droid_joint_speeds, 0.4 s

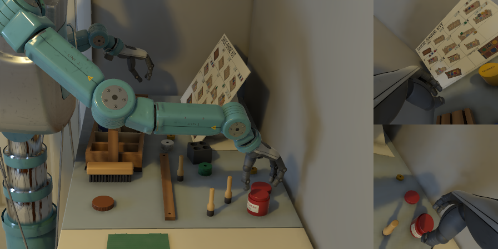R joints 54 26 -36 48 54 -51 -19, 645 -298 85, 0 0 -100, 94 35 0, 64, tips 15 7 124, 24 86 126, 6 86 126. L joints -25 11 17 136 6 -56 15, 352 367 124, 28 9 -96, -91 -28 -30, 12, tips 15 -33 125, 24 -61 126, 6 -60 125. Torso joints 366. Base. Camera 325 -1510 800, 9 91 -41, 100 -8 5

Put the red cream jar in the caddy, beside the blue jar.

[0.01, -0.05, 0.01, -0.15, 0.03, 0.08, -0.10, 0.33, 0.000, 0.000, 0.000, 0.000, 0.000, 0.000, 0.000, 0.000, 0.000, 0.00, 0.00, 0.00, 0.00, 0.00, 0.00, 0.00, 0.87, 0.000, 0.000, 0.000, 0.000, 0.000, 0.000, 0.000, 0.000, 0.000, 0.000, 0.000, 0.000, 0.000]
